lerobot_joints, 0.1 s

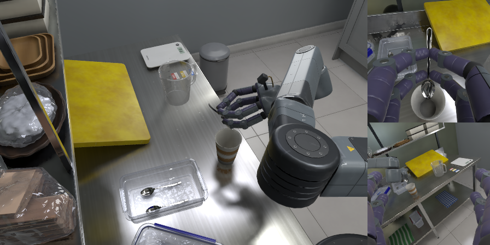R joints 4 27 18 137 -89 73 -101, 475 -93 416, 48 86 -15, 82 -50 -29, 151, tips 22 -87 176, 22 87 176, -22 87 176, -22 -87 176. L joints -37 103 32 128 -145 109 21, 514 515 228, 29 86 -41, 95 -32 0, 0, tips 22 8 175, 22 -8 175, -22 -11 176, -22 10 176. Torso joints 650. Camera -70 827 874, 66 -20 -72, -33 -95 -3
{"right_j1.pos": 4.3, "right_j2.pos": 27.1, "right_j3.pos": 17.5, "right_j4.pos": 137.3, "right_j5.pos": -89.0, "right_j6.pos": 72.8, "right_j7.pos": -100.6, "right_grip.pos": 100, "right_thumb_x.pos": 22.1, "right_thumb_y.pos": -87.4, "right_thumb_z.pos": 176.0, "right_index_x.pos": 22.1, "right_index_y.pos": 87.2, "right_index_z.pos": 176.1, "right_middle_x.pos": -22.1, "right_middle_y.pos": 87.2, "right_middle_z.pos": 176.1, "right_ring_x.pos": -22.1, "right_ring_y.pos": -87.2, "right_ring_z.pos": 176.1, "left_j1.pos": -36.8, "left_j2.pos": 102.5, "left_j3.pos": 32.1, "left_j4.pos": 127.9, "left_j5.pos": -145.4, "left_j6.pos": 108.6, "left_j7.pos": 20.9, "left_grip.pos": 0, "left_thumb_x.pos": 22.1, "left_thumb_y.pos": 7.8, "left_thumb_z.pos": 175.2, "left_index_x.pos": 22.1, "left_index_y.pos": -8.5, "left_index_z.pos": 175.1, "left_middle_x.pos": -22.1, "left_middle_y.pos": -10.6, "left_middle_z.pos": 175.8, "left_ring_x.pos": -22.1, "left_ring_y.pos": 10.4, "left_ring_z.pos": 175.8, "t1.pos": 650.1}

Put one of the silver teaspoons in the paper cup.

{"right_j1.pos": 4.3, "right_j2.pos": 27.2, "right_j3.pos": 17.5, "right_j4.pos": 137.3, "right_j5.pos": -89.0, "right_j6.pos": 72.8, "right_j7.pos": -100.6, "right_grip.pos": 100, "right_thumb_x.pos": 22.1, "right_thumb_y.pos": -87.4, "right_thumb_z.pos": 176.0, "right_index_x.pos": 22.1, "right_index_y.pos": 87.2, "right_index_z.pos": 176.1, "right_middle_x.pos": -22.1, "right_middle_y.pos": 87.2, "right_middle_z.pos": 176.1, "right_ring_x.pos": -22.1, "right_ring_y.pos": -87.2, "right_ring_z.pos": 176.1, "left_j1.pos": -37.2, "left_j2.pos": 102.6, "left_j3.pos": 32.0, "left_j4.pos": 127.9, "left_j5.pos": -145.4, "left_j6.pos": 108.4, "left_j7.pos": 21.3, "left_grip.pos": 0, "left_thumb_x.pos": 22.1, "left_thumb_y.pos": 5.8, "left_thumb_z.pos": 174.3, "left_index_x.pos": 22.1, "left_index_y.pos": -5.2, "left_index_z.pos": 173.9, "left_middle_x.pos": -22.1, "left_middle_y.pos": -6.4, "left_middle_z.pos": 173.5, "left_ring_x.pos": -22.1, "left_ring_y.pos": 6.2, "left_ring_z.pos": 173.6, "t1.pos": 650.0}
